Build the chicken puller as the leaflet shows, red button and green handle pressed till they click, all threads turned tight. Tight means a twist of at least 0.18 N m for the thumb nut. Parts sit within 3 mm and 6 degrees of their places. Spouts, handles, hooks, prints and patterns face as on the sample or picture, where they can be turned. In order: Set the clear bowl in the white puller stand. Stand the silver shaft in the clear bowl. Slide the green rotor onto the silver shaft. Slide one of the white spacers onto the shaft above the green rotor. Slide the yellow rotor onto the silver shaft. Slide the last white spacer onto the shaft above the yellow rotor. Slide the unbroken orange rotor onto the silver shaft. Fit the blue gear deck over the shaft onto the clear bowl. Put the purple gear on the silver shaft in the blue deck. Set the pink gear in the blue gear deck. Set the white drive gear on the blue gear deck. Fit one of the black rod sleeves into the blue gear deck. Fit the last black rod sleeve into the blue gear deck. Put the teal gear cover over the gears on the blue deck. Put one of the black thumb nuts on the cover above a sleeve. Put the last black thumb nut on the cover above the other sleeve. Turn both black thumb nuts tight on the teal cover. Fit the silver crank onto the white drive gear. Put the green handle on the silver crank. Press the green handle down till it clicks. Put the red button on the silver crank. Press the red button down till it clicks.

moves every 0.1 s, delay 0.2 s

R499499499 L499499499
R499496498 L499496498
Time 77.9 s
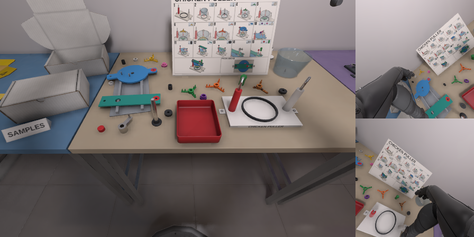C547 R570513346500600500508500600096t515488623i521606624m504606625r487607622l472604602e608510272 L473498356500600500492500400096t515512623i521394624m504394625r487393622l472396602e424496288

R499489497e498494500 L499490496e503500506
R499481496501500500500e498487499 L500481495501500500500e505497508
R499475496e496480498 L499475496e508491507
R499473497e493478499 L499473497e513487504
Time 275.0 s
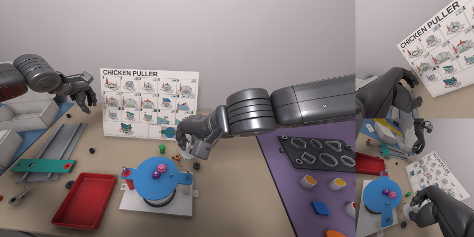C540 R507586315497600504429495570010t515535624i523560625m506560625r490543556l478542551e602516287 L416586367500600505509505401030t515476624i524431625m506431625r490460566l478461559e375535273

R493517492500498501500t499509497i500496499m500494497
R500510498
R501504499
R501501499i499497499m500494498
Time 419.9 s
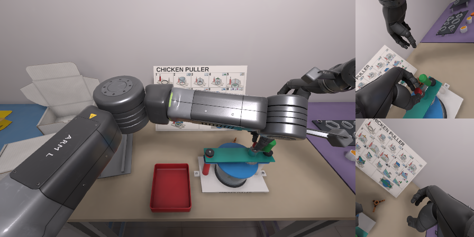C540 R592575352499600505491495599034t515522624i524571625m507572626r490540566l479539559e631555261 L563589325502600505458506409013t515467624i524439625m506440625r490457556l478459551e472544314

hold
Lt501486496
Li499508498m500507497
hold
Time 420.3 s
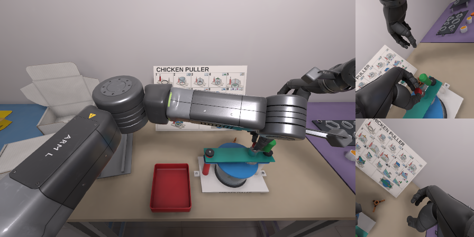C540 R592575352499600505491495599034t515522624i524571625m507572626r490540566l479539559e631555262 L562589325502600505458506409012t516467624i523439625m506440625r490457556l478459551e472544314

Lt501488496i499507498
Lt501490497i499506498m500506498
Lt500492498i499505498m500504498
Lt500493498i499504498
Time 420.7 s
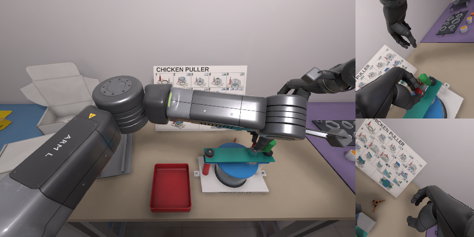C540 R592575352499600505491495599034t515522624i524571625m507572626r490540566l479539559e631555262 L562589325502600505458506409012t516467624i524440625m506440625r490457556l478459551e472544314

Lt500494498i499504499
Lm499503498
Lt501491498i499505499m499504498
L499498498t501489497i499506498m500505498
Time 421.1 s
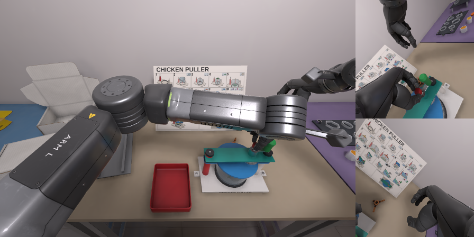C540 R592575352499600505491495599034t515522624i524571625m507572626r490540566l479539559e631555262 L562589325502600505458506409013t515468624i524439625m506440625r490457556l478459551e472544314

Lt501487497m500506498
Lt501489497
Lt501490497
Lt500493497i499505498m500504498
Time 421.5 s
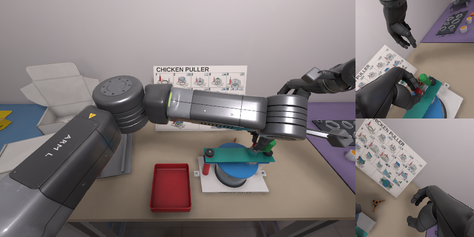C540 R592575352499600505491495599034t515522624i524571625m507572626r490540566l479539559e631555262 L562589325502600505458506409012t516467624i524439625m506440625r490457556l478459551e472544314

L499499499t500495499i499504499m500503499
L499501499501500498500t500495499i499503499
L499503499502500497500t501491498i499505499m500504499r500500501
L498504499t501490497i499505498m500505498
